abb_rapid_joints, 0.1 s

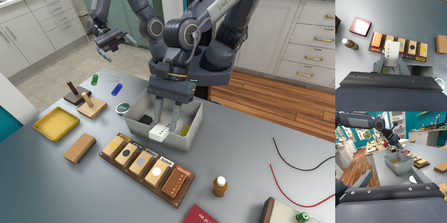R joints 32 1 4 129 72 71 49, 383 -167 177, 48 86 -15, 86 -50 -10, 110. L joints -10 33 9 81 -41 43 32, 636 117 134, 56 -7 -83, -7 -100 4, 37. Torso joints 432. Camera 889 276 502, -59 -34 -74, -38 92 -12
T_ROB_R: MoveAbsJ [32.4,0.9,3.7,129.2,71.6,70.7,49.1], vmax, fine, tool0;
T_ROB_R: g_MoveTo 110.0;
T_ROB_L: MoveAbsJ [-10.4,33.0,9.0,80.7,-40.7,43.1,31.7], vmax, fine, tool0;
T_ROB_L: g_MoveTo 36.9;
Set_torso [432.4];

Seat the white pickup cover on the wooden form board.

T_ROB_R: MoveAbsJ [32.4,0.9,3.6,129.2,71.6,70.8,49.1], vmax, fine, tool0;
T_ROB_L: MoveAbsJ [-6.5,43.2,13.3,62.5,-33.8,56.4,18.2], vmax, fine, tool0;
T_ROB_L: g_MoveTo 28.0;
